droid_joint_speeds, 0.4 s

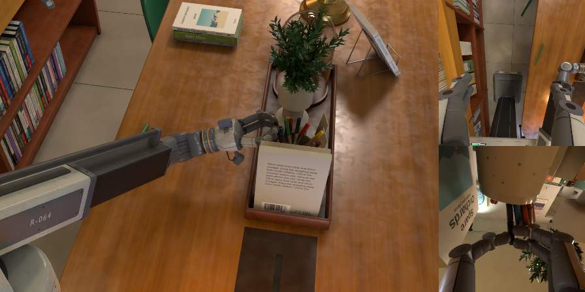R joints 22 58 256 -123 -75 27, 619 -613 175, 15 -94 31, 97 8 -23, 3, tips 0 -11 130, 12 9 130, -12 9 131. L joints -21 111 237 0 -111 111, 627 -47 446, 0 0 -100, 0 -100 0, 126, tips 0 75 145, 12 -74 147, -12 -74 147. Torso joints 691. Camera -270 -619 1101, 65 10 -75, 16 -99 1

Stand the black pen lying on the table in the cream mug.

[0.00, 0.00, 0.007, 0.08, 0.03, 0.00, 1.00, 0.000, 0.000, 0.000, 0.000, 0.000, 0.000, 0.000, 0.000, 0.000, 0.00, 0.00, 0.000, 0.00, 0.00, 0.00, 0.00, 0.000, 0.000, 0.000, 0.000, 0.000, 0.000, 0.000, 0.000, 0.000, 0.000]
